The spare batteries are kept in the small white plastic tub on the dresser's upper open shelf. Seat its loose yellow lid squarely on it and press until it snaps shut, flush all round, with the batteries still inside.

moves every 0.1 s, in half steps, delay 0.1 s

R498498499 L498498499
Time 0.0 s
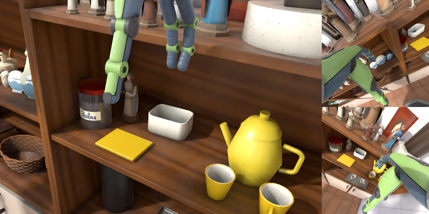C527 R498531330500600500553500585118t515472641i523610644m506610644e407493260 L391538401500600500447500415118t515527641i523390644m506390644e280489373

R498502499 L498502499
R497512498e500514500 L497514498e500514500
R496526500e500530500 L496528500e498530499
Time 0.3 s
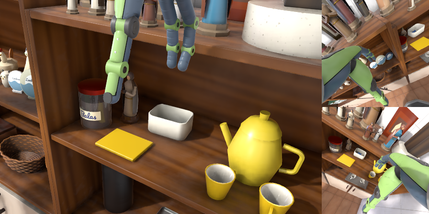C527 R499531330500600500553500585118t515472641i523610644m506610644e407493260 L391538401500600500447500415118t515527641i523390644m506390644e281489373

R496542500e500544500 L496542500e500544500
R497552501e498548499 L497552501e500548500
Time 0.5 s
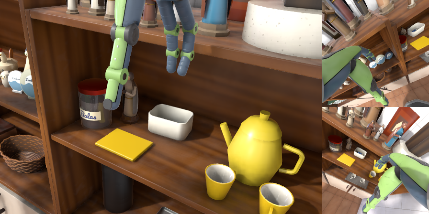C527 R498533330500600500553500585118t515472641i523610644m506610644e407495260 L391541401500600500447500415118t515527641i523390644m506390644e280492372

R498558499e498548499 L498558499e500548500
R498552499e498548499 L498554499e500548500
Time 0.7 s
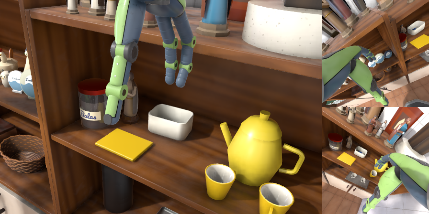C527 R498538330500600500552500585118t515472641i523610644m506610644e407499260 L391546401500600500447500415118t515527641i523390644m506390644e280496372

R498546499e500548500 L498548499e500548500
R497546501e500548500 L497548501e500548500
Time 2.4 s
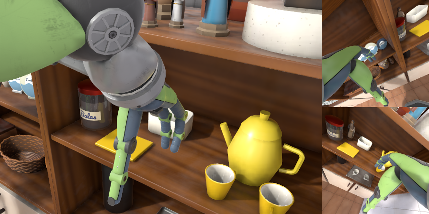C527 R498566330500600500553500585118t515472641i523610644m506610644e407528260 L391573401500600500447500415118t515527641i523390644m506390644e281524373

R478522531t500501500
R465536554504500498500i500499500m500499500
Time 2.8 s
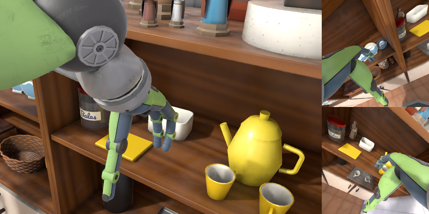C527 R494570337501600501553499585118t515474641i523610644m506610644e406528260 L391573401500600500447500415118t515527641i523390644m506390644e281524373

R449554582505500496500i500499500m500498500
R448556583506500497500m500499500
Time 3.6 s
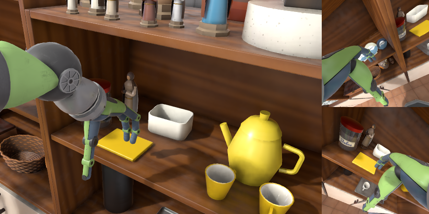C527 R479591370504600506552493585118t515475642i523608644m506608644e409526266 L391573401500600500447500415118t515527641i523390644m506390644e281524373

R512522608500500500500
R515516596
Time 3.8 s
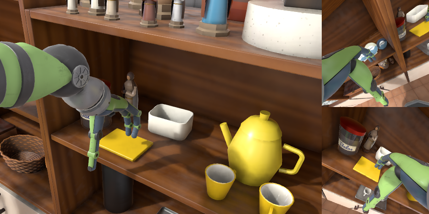C527 R480593381504600506552493585118t515475642i523608644m506608644e415527272 L391573401500600500447500415118t515527641i523390644m506390644e281524372

R512512580
R510508559
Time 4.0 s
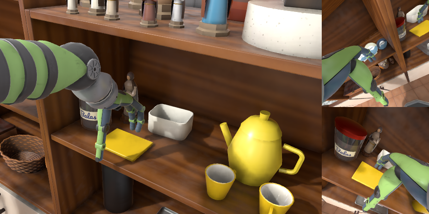C527 R481595390504600506552493585118t515475642i523608644m506608644e422528279 L391573401500600500447500415118t515527641i523390644m506390644e281524372

R507504541
R503502520
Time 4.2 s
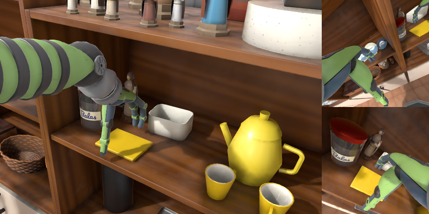C527 R482596395504600506552493585118t515475642i523608644m506608644e427529283 L391573401500600500447500415118t515527641i523390644m506390644e281524372

hold
R497498501500500500500
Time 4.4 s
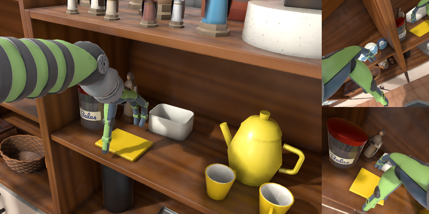C527 R483596397504600506552493585118t515475642i523608644m506608644e429530285 L391573401500600500447500415118t515527641i523390644m506390644e280524372

R498498499
hold
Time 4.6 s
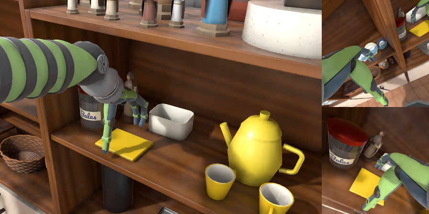C527 R483596397504600506552493585118t515475642i523608644m506608644e429530285 L391573401500600500447500415118t515527641i523390644m506390644e280524372

hold
hold
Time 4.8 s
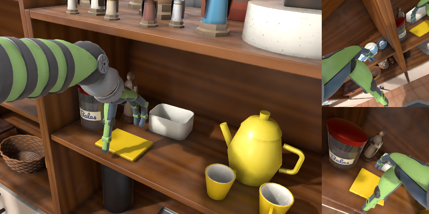C527 R483596397504600506552493585118t515475642i523608644m506608644e429530285 L391573401500600500447500415118t515527641i523390644m506390644e281524372

R498498496
R498496496
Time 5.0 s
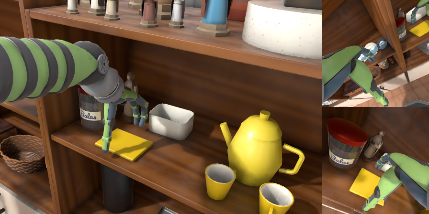C527 R483596397504600506552493585118t515475642i523608644m506608644e429530285 L391573401500600500447500415118t515527641i523390644m506390644e281524372

hold
hold
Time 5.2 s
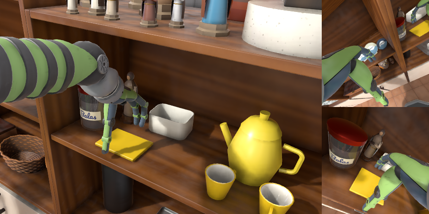C527 R483596397504600506552493585118t515475642i523608644m506608644e429530285 L391573401500600500447500415118t515527641i523390644m506390644e281524372

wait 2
R497502498499500502500
R499504497496500502500
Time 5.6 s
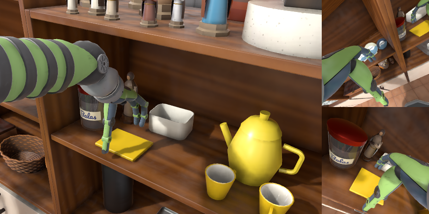C527 R483596397504600506552493585118t515475642i523608644m506608644e429530285 L391573401500600500447500415118t515527641i523390644m506390644e281524372

R501506498494500503500
R500506500494500503500
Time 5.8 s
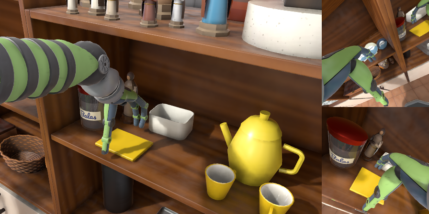C527 R483597396503600504552495585118t515475642i523608644m506608644e429530285 L391573401500600500447500415118t515527641i523390644m506390644e281524372

R497508501494500503500
R497506501495500504500
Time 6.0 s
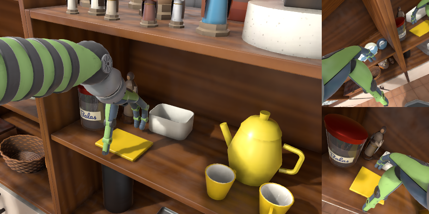C527 R483598397502600502552497585118t515475642i523608644m506608644e430530287 L391573401500600500447500415118t515527641i523390644m506390644e281524372

R498508499496500502500
R498510499
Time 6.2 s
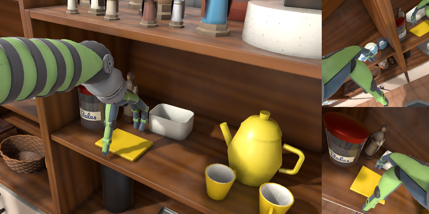C527 R483598397500600500552499585118t515475642i523608644m506608644e431530287 L391573401500600500447500415118t515527641i523390644m506390644e281524372

R498512499
R498510499
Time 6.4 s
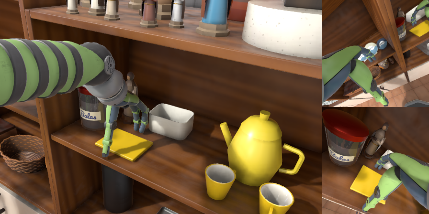C527 R483600396500600500552500585118t515475642i523608644m506608644e431531288 L391573401500600500447500415118t515527641i523390644m506390644e281524372

R498510499
R498498499
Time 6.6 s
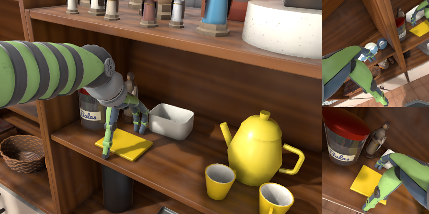C527 R483600397500600500552500585118t515475642i523608644m506608643e431531288 L391573401500600500447500415118t515527641i523390644m506390644e281524372

hold
R498496499
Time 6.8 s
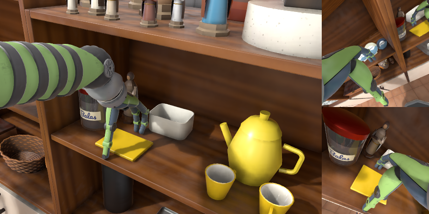C527 R483600397501600500552499585118t515475642i523608644m506608643e431531288 L391573401500600500447500415118t515527641i523390644m506390644e281524372

hold
hold
R497498498
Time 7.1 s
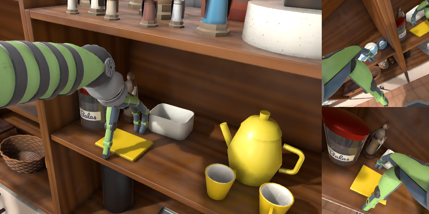C527 R483600397500600500552500585118t515475642i523608644m506608644e431531288 L391573401500600500447500415118t515527641i523390644m506390644e281524372

R496498495i500499500m500499500
R493500489503500499500
R487502479504500498500t500501500
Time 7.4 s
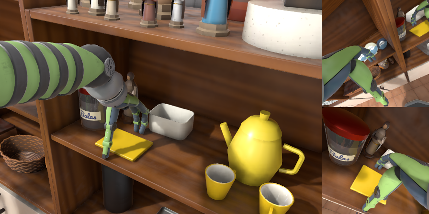C527 R483600396500600500552500585118t515475642i523608644m506608644e431531288 L391573401500600500447500415118t515527641i523390644m506390644e281524372

R484500472i500499500m500498500
R482500471503500499500t500501500m500499500
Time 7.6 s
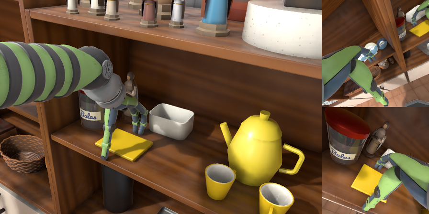C527 R482601395501600501552498585118t515475642i523607644m506608644e430530286 L391573401500600500447500415118t515527641i523390644m506390644e281524372

R484500472i500499500m500498500
R483500474504500498500t500503501i500497500m500497500
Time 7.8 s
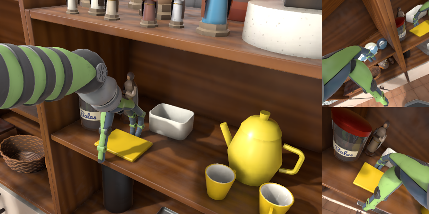C527 R480601392501600502552498585116t515476642i523607644m506607643e427529284 L391573401500600500447500415118t515527641i523390644m506390644e281524372

R483506474511500493500t500505501i500498500m500499500
R484512475521502487500t500509502i500496500m500498500
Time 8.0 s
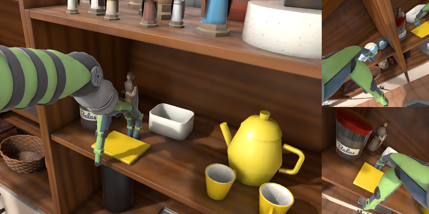C527 R479601390502600503552496585114t516477642i523606644m506606643e425528281 L391573401500600500447500415118t515527641i523390644m506390644e281524372

R488516480528502484500t500511502i500494501m500497500
R490516485529500482500t500507502i500495501
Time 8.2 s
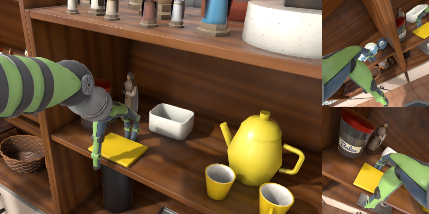C527 R478602388506599509552489585108t516482643i523604644m506605643e421528277 L391573401500600500447500415118t515527641i523390644m506390644e281524372

R493514489526500483500t500507501i500495500m500496500
R492512491522500485500t499493498i500501499m500499500
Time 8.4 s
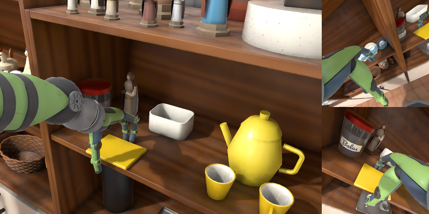C527 R478604387512598519552478583098t516488645i523600644m506603643e418527274 L391573401500600500447500415118t515527641i523390644m506390644e281524373

R496506500514500492500t499496499i500499500m500498500
R501500507506498497500t500492498i500502500m500499500
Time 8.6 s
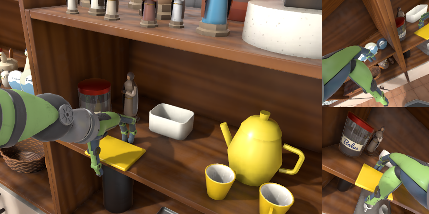C527 R477605387517595526550469581096t516489645i523598644m506601643e414526272 L391573401500600500447500415118t515527641i523390644m506390644e281524373

hold
R500498504
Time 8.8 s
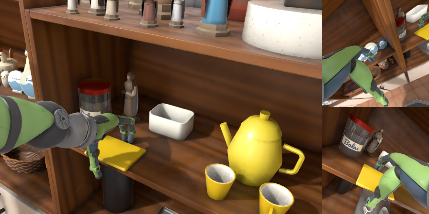C527 R478605387518594529549466580101t515484644i523599644m506600643e414526273 L391573401500600500447500415118t515527641i523390644m506390644e281524373

hold
hold
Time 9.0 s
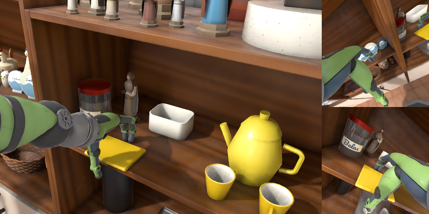C527 R478605388518594529549466580104t515481643i523600644m506600643e414526273 L391573401500600500447500415118t515527641i523390644m506390644e281524373

R498498499
Rt500503500i500498500m500497500
Rt500505503i500492500m500491500
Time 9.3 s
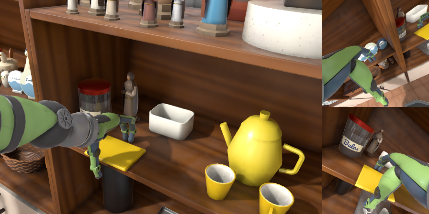C527 R478605388518594529549466580104t515481643i523600644m506600643e414526273 L391573401500600500447500415118t515527641i523390644m506390644e281524373

R498498499t500511501i500489500m500489500
Rt499507503i500501500m500501500
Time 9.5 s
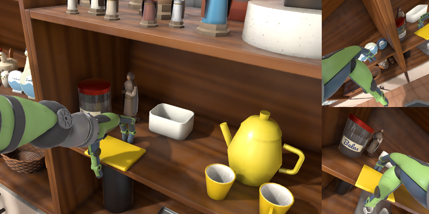C527 R478605388518594529549466580096t515484645i523594644m506595643e414526273 L391573401500600500447500415118t515527641i523390644m506390644e281524373

Rt500506501i500499500m500499500
Rt500506501i500497500m500499500
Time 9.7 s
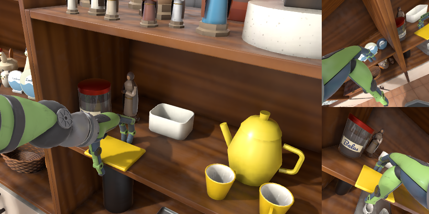C527 R478605388518594529549466580090t515490646i523594644m506594643e414526273 L391573401500600500447500415118t515527641i523390644m506390644e281524372

Rt500509501i500494500m500496500
hold
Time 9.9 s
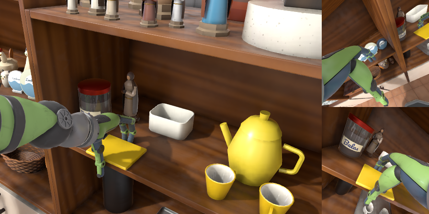C527 R478605388518594529549466580096t515486644i523596644m506597644e414526273 L391573401500600500447500415118t515527641i523390644m506390644e281524372

hold
Rt500504502i500496500m500497500
Rt500499500i499500500m500499500
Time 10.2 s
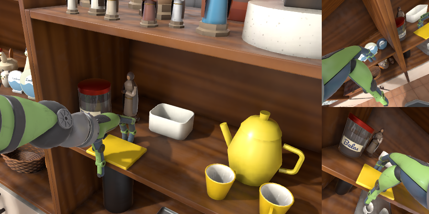C527 R478605388518594529549466580095t515488645i523597644m506597644e414526273 L391573401500600500447500415118t515527641i523390644m506390644e281524372

Rt500497500i500501500m500501500
Rt500500498i500502500m500502500
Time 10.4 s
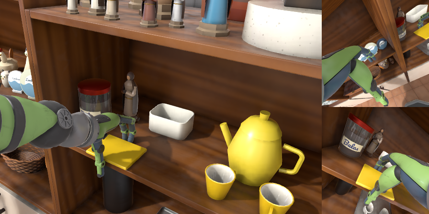C527 R478605388518594529549466580097t515486645i523597644m506598644e414526273 L391573401500600500447500415118t515527641i523390644m506390644e281524373

Rt500498498i500503500m500503500
Rt500498498
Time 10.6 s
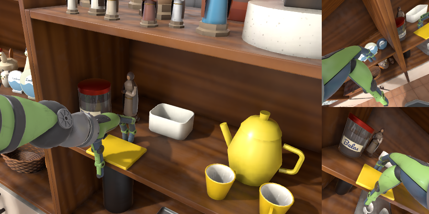C527 R478605388518594529549466580099t515485644i523598644m506599644e414526273 L391573401500600500447500415118t515527641i523390644m506390644e281524373

Rt500495497i500501500
Rt500497498m500499500
